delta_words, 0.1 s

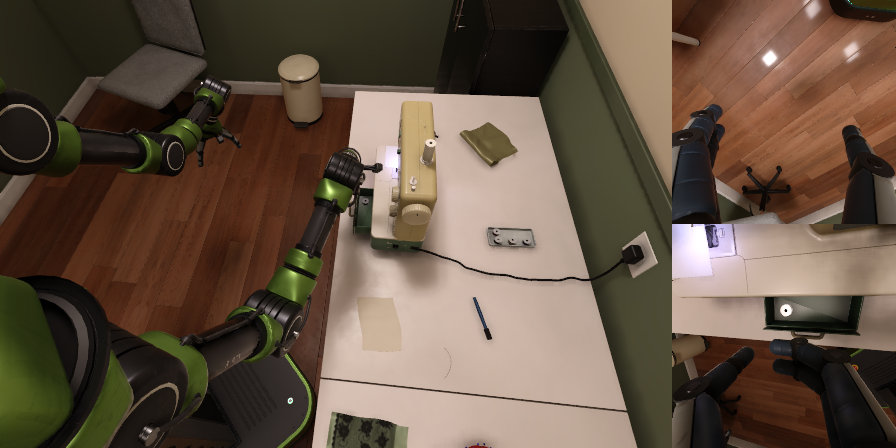R 13 807 629, 10 97 23, -2 23 -97, 19, tips 0 -42 146, 12 -5 136, -12 -6 136. L -459 935 895, 0 100 0, -78 0 -63, 126, tips 0 75 145, 12 -74 147, -12 -74 147. Camera 1690, -4 85 53, 100 4 0

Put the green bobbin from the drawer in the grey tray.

R right 7 down 10 near 2 tipaway 0 close 1t500499500i500500500m500500500 L right 0 tipaway 0
